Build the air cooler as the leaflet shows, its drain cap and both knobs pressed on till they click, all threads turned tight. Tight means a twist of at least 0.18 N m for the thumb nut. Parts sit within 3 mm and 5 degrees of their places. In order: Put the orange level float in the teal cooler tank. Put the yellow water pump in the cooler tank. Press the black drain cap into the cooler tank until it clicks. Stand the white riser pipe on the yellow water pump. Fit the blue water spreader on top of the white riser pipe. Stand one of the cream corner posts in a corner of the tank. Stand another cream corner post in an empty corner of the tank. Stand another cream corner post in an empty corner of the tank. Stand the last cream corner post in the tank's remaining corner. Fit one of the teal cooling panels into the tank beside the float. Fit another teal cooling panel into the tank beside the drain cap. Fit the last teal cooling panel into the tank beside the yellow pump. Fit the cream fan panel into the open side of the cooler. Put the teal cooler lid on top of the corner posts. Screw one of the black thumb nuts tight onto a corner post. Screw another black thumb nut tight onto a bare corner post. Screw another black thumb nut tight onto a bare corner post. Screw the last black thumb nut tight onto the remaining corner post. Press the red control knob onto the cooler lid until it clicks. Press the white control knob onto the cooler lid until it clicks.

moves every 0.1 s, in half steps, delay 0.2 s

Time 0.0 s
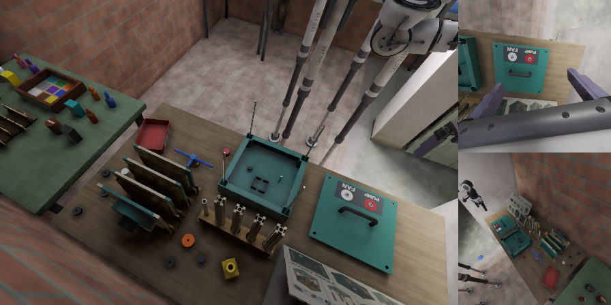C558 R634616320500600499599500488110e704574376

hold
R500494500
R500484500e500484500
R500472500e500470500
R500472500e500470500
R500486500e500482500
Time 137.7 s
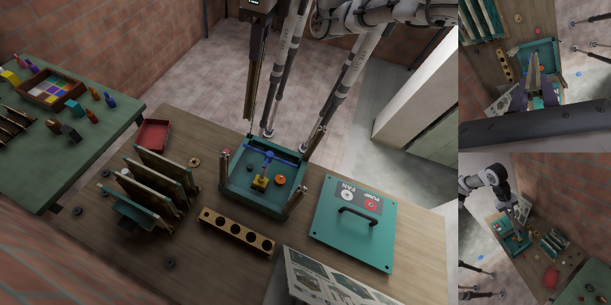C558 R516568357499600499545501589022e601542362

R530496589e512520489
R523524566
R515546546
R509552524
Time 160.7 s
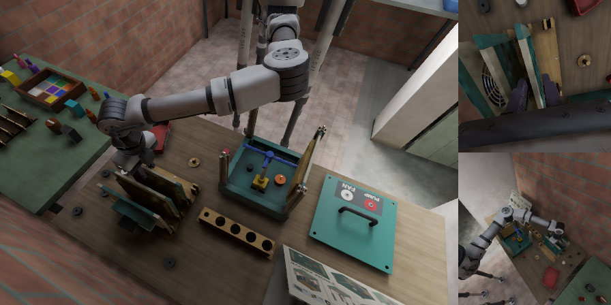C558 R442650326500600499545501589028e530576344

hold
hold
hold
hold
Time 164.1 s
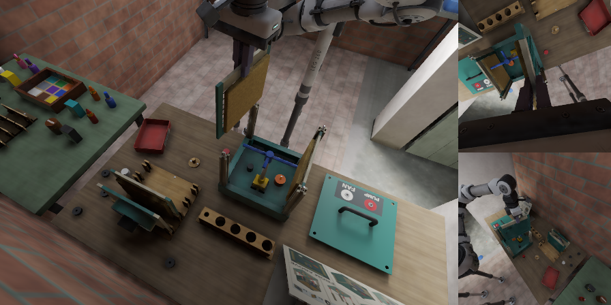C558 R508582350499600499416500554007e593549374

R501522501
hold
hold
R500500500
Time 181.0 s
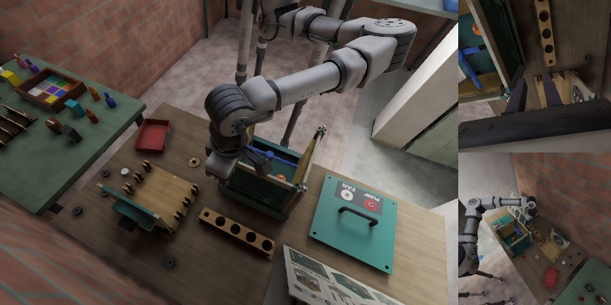C558 R494626309500600500456500410028e571566352

R385506481
R383504482
R383504482
R385504481
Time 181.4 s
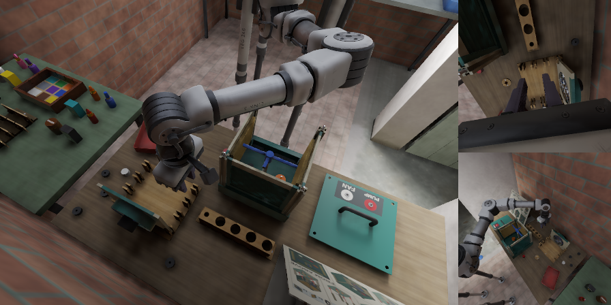C558 R470627305500600500456500410028e548570346

R390506481499502501500
R404512484
R427522488
R457532491
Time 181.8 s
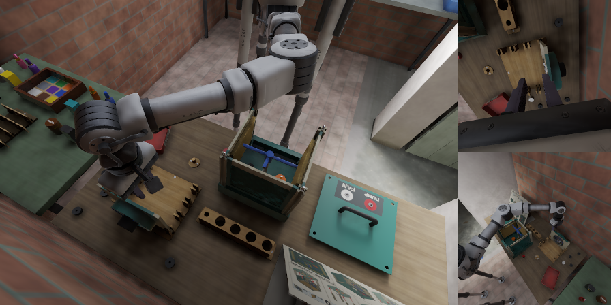C558 R446628301500600500455500411028e523573346

R480536493
R494526497
hold
hold
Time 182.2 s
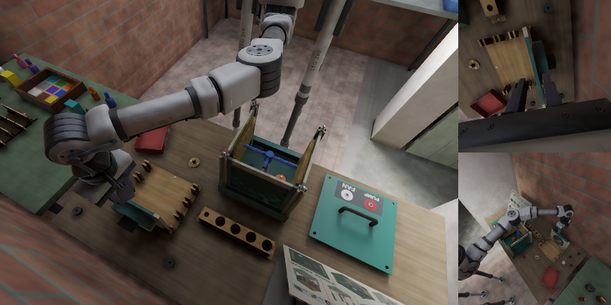C558 R438634300500600499455499411028e516577347

hold
hold
R500516500
R501532501
R501548501
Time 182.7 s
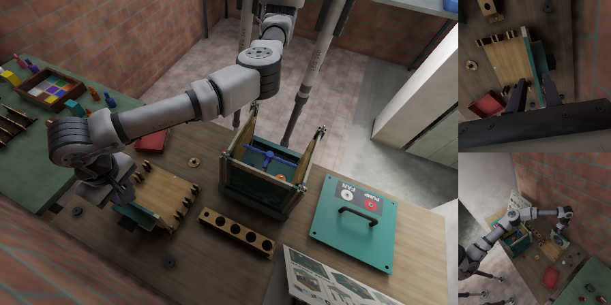C558 R438636300499600499455499411028e516578347

R501554501
R500548500
R501538499
R500522500
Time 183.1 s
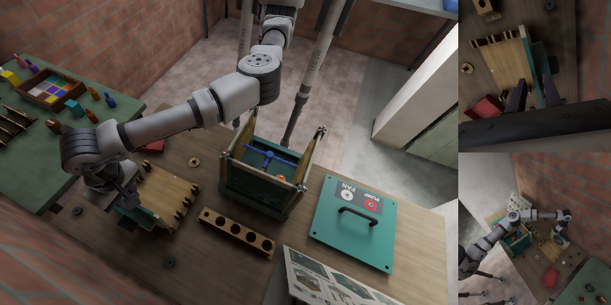C558 R438645300500600499455499411028e517583346

R500510500500500500472
hold
R500500500500498500500
hold
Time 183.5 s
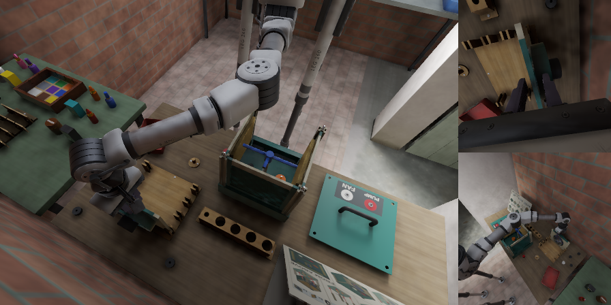C558 R438649300500600499455499411028e517584346

hold
hold
hold
hold
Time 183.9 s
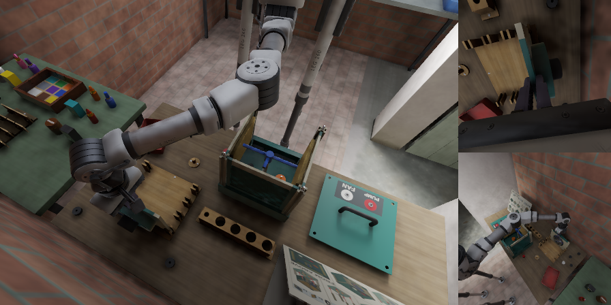C558 R438649300500600500455500410007e517584346

hold
R500486500
R500470500
R499444499
R500426500
R500418500
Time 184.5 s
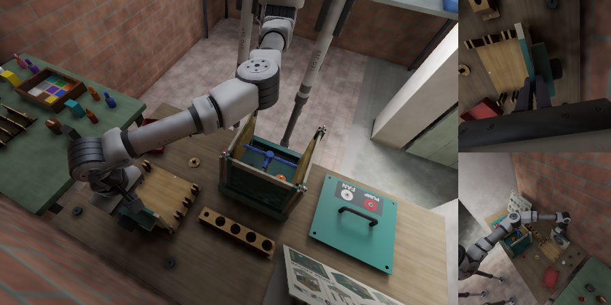C558 R438646300500600500455500410007e517582346

R500424500
R499442499
R500460500
R500478500
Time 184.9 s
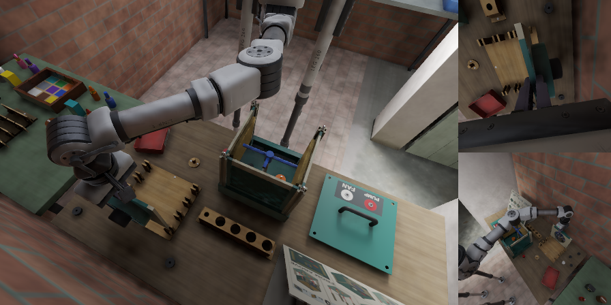C558 R439631300500600499456499410007e516575347

hold
hold
hold
B496501500
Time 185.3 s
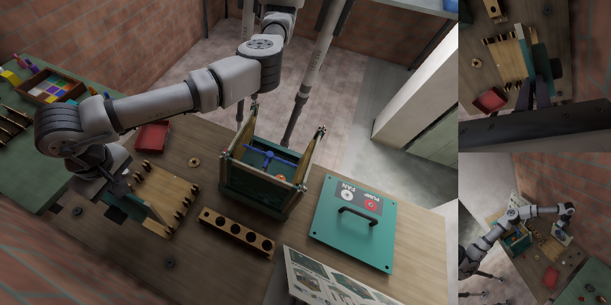C558 R439627300500600499456499410007e516574347

B484504500
B469508500
B455511500
B447512500
B446512500
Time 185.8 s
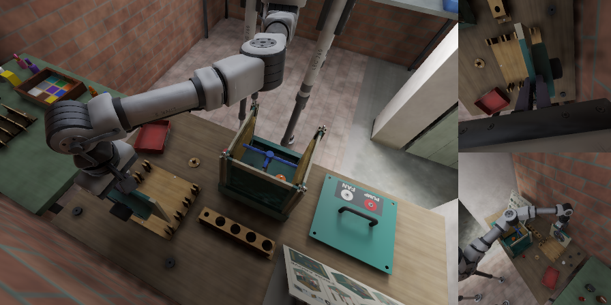C558 R444628306500600499456500410007e523574356

R499496501 B453511500
B465508500
B481505500
hold
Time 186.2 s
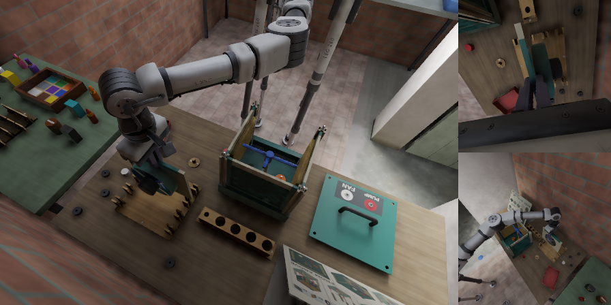C558 R458627324500600499456499410007e536574372

hold
hold
hold
hold
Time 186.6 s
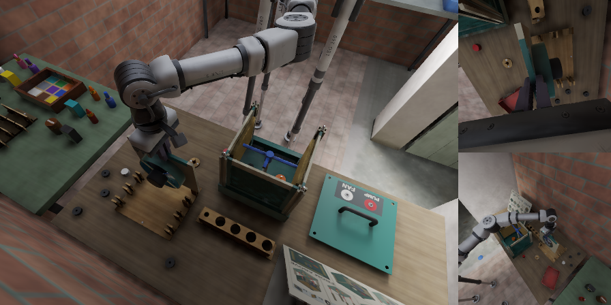C558 R460628325500600499456499410007e537574373

hold
hold
hold
R501492501
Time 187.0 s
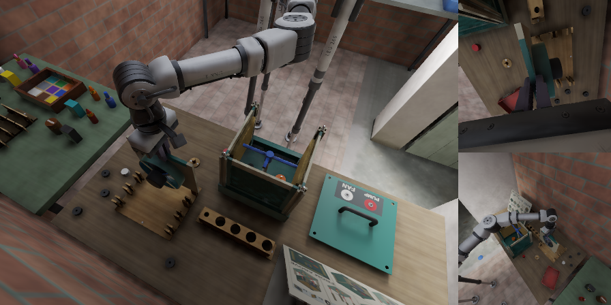C558 R460627325500600499456499410007e537574373

R500476500
R500454500
R501422501
R504400502
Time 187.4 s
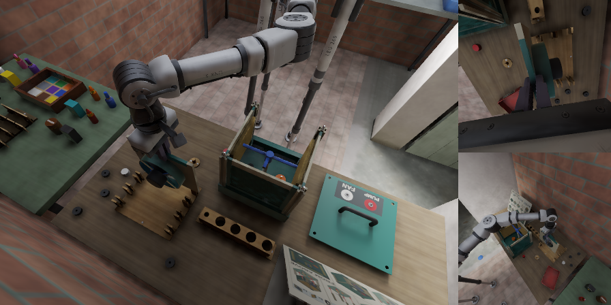C558 R460625325500600499456500410007e537572374

R513388505
R524388511
R546394518
R564406525
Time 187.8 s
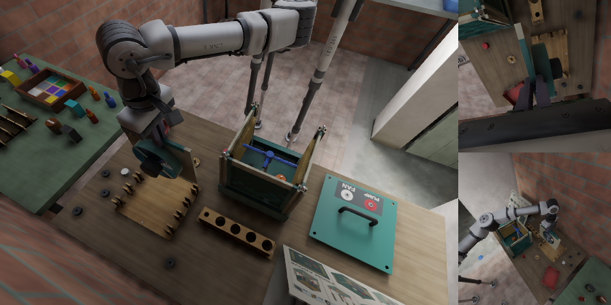C558 R461605327500600499456499410007e536562377

R581426532499500501500
R592444538
R601462543
R606476544
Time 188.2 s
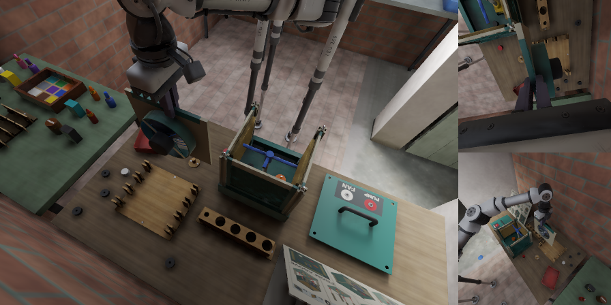C558 R475588332499600499456499410007e554552377

R608484544
R608486544
R608488544
R607488543e607500534
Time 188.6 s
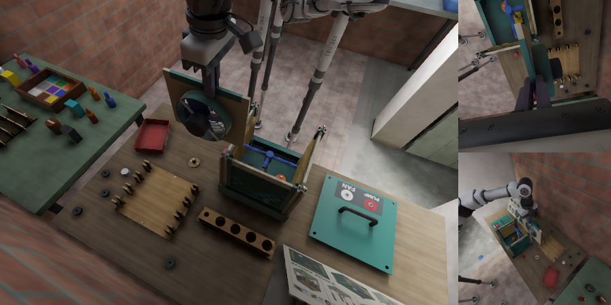C558 R497583342500600499456499410007e579547382

R607488543
R608488544
R610488546
R608488544
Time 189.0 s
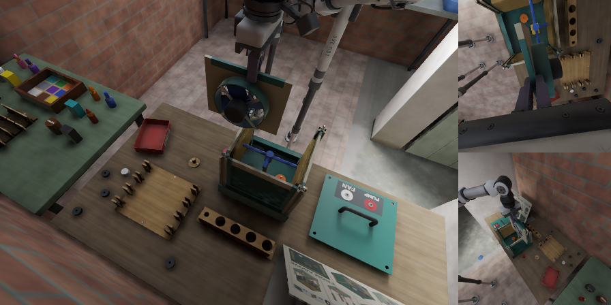C558 R519581351500600499456499410007e601547391

R604490543
R599494540e580536549
R579514533e568548536
R557534524
